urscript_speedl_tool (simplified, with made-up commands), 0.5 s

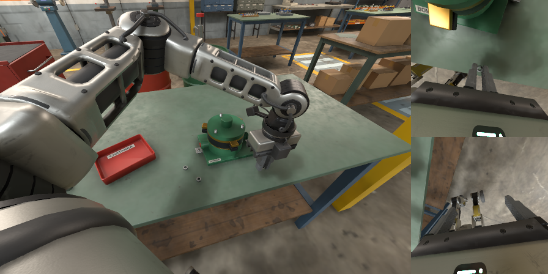R 347 205 46, 0 100 0, 83 0 -56, 110. L 161 373 285, -1 100 0, 96 1 27, 12. Base. Head 34 43. Camera 1272, 0 68 73, 100 0 0

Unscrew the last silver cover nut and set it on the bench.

right: speedl(in_tool([0.000, 0.000, 0.000, 0.00, 0.00, 0.00]), a=5)
right: rq_move(0)
left: speedl(in_tool([-0.012, 0.001, 0.066, -0.01, 0.00, 0.05]), a=5)
left: rq_move(254)
set_base([0.000, 0.000, 0.000])
set_head([0.00, 0.00])
